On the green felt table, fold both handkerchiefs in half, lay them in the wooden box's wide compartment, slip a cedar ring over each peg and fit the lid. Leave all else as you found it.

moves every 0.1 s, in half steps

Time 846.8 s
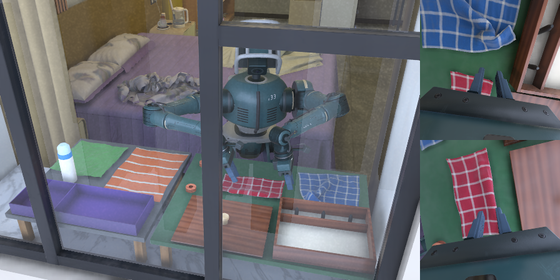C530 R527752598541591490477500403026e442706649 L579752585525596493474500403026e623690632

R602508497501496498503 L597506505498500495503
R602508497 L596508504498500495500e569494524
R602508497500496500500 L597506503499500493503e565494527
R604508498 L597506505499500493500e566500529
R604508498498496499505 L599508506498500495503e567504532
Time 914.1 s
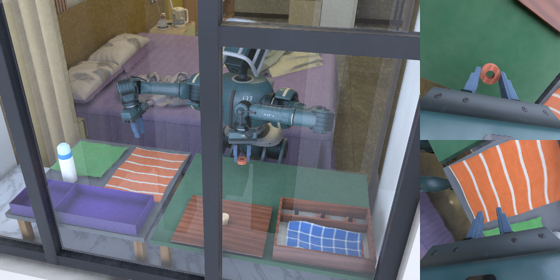C530 R426733653517598495458503409029e408707725 L533747620499598482400499500040e605695608

L557492404e572520519
L555498404e562518520
L555500407498500499500
L556500405
L556500405
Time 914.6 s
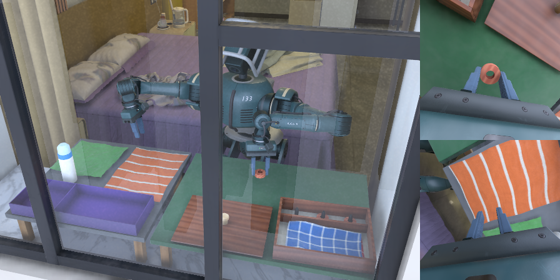C530 R426733653517598496458503409029e408707725 L549746594500598482400499499040e623701613

L556500405498500499500
L555500404
L553500408498500499500e512504507
L550500413e505502503
L546498420e500502500
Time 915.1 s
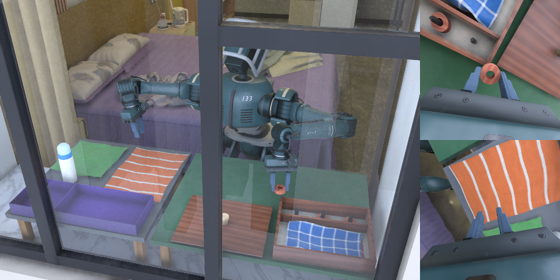C530 R426733653517598495458503409029e408707725 L564746569500598482400500499040e628704616

L534500441e498500499
L519498465
L507498483498500499500
hold
hold
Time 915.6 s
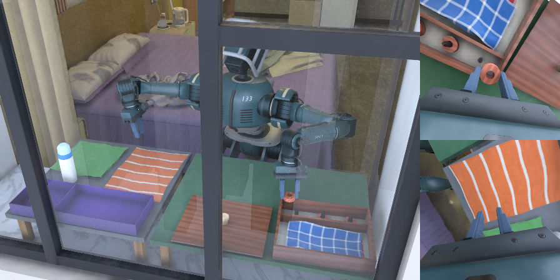C530 R426733653517598496458503409029e408707725 L570746560501598481400500499040e627704616

hold
hold
L509502496
L522506489
L532518483
L536528481
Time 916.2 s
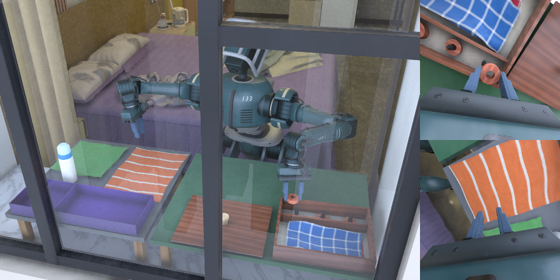C530 R426733653517598496458503409029e408707725 L573748558501598481400500499040e629705616

L527532485
L510530494
L500528500
L499520502
L500512500
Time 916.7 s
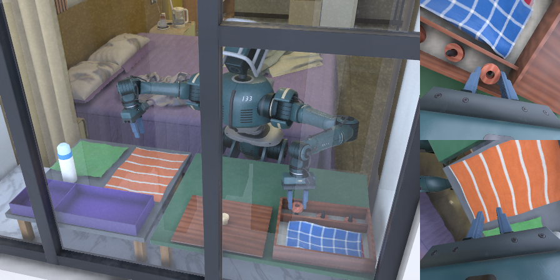C530 R426733653517598496458503409029e408707725 L577755556501598481400500499040e631708617

hold
hold
hold
L500506500
L500514500
L500524500
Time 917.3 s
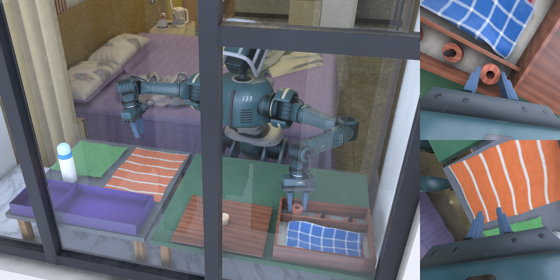C530 R426733653517598496458503409029e408707725 L577757556501598481400500499040e631709617

L500530500
L500526500
L500518500
L500510500
L500504500500500500511
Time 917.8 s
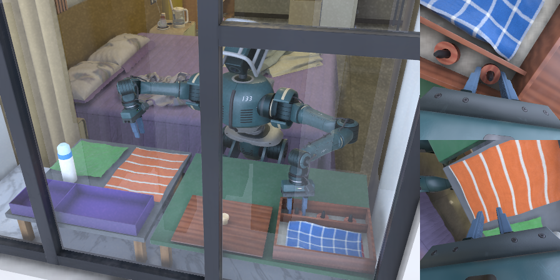C530 R426733653517598496458503409029e408707725 L577763556501598481400500499040e631711617

hold
hold
hold
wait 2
L500488500
L499474502
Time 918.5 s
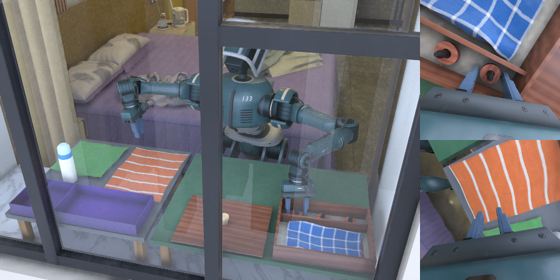C530 R426733653517598496458503409029e408707725 L577762556501598481400500499051e631710617

L497450501
L494432499e490474497
L468430496499498502500
L440444492499496502500
L415470488500496504500
